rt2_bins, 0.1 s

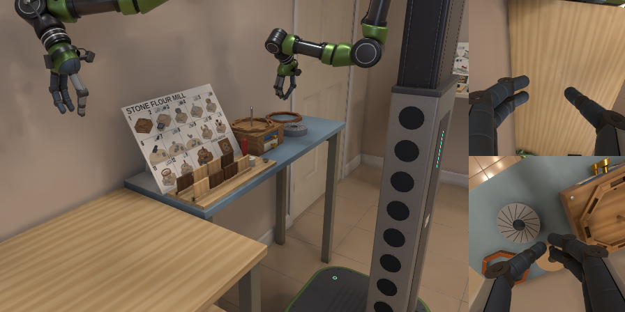R 464 -214 1006, 9 2 -100, 33 94 5, 2, tips 0 -9 146, 12 9 147, -12 10 147. L 529 683 1154, 0 0 -100, -100 0 0, 46, tips 0 32 146, 12 -31 146, -12 -31 146. Base. Camera -346 1155 1387, 58 -72 -38, -79 -61 -3

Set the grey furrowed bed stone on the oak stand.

0 128 125 124 128 129 124 227 128 122 128 128 134 128 128 134 128 128 128 128 128 128 128 162 128 128 128 128 128 128 128 128 128 128 128 128
